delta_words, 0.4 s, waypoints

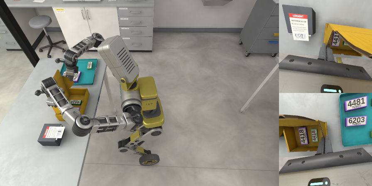R -494 867 824, -30 95 -1, -8 -1 100, 2. L -506 870 595, -11 99 0, 17 1 99, 2. Base. Camera 1049, -2 78 62, 100 2 0

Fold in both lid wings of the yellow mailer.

R right 28 down 28 near 13 tipnear 2 cw 11 tipleft 18 close 2 L right 28 down 26 away 10 tipaway 3 ccw 11 tipleft 18 close 2
